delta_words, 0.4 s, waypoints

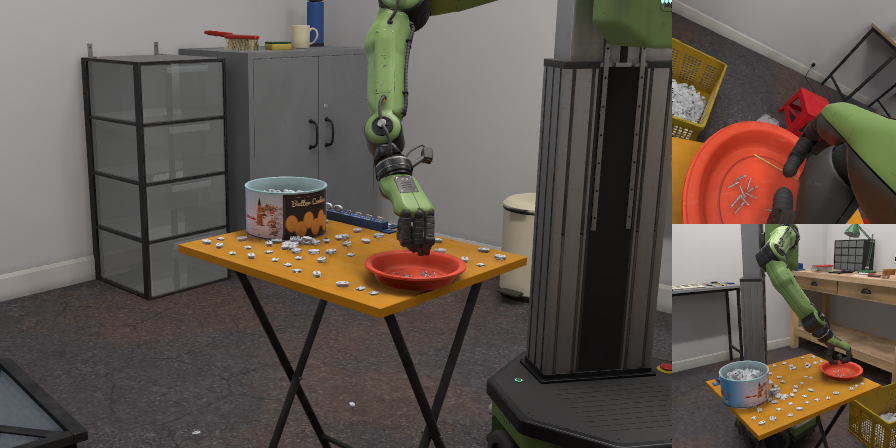R 137 404 1410, 2 100 -7, 32 -7 -94, 5, tips 17 33 106, 18 61 108, 6 43 74, -10 40 66. Base. Camera 444, 0 24 97, 100 -1 0

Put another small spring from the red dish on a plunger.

R left 2 down 3 tipaway 1 cw 3 close 5t501503500i501497500m500500500r500500500 B500500500
